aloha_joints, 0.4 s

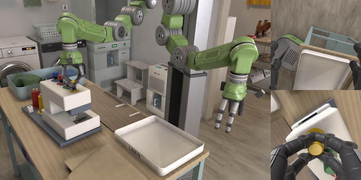R joints -38 59 -2 52 127 138 170, 559 174 1043, 0 0 -100, 100 -10 0, 0, tips 19 -5 145, 18 3 144, -18 5 145, -18 -4 145. L joints 95 -21 76 60 118 151 -124, 47 587 998, 0 0 -100, 84 55 0, 126, tips 18 74 147, 18 -74 147, -18 -74 147, -18 74 147. Torso joints 800. Base. Camera 618 1169 1422, -31 -87 -39, -94 33 1
[1.660, -0.375, 1.318, 1.044, 2.052, 2.632, -2.170, 1.00, 0.018, 0.074, 0.147, 0.018, -0.074, 0.147, -0.018, -0.074, 0.147, -0.018, 0.074, 0.147, -0.659, 1.021, -0.043, 0.910, 2.219, 2.416, 2.974, 0.00, 0.019, -0.005, 0.145, 0.018, 0.003, 0.144, -0.018, 0.005, 0.145, -0.018, -0.004, 0.145, 0.800, 0.000, 0.000, 0.000]

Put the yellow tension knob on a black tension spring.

[1.662, -0.377, 1.319, 1.045, 2.052, 2.632, -2.172, 1.00, 0.018, 0.074, 0.147, 0.018, -0.074, 0.147, -0.018, -0.074, 0.147, -0.018, 0.074, 0.147, -0.659, 1.023, -0.033, 0.905, 2.206, 2.435, 2.924, 0.08, 0.018, -0.015, 0.146, 0.018, 0.014, 0.146, -0.018, 0.014, 0.147, -0.018, -0.014, 0.147, 0.800, 0.000, 0.000, 0.000]
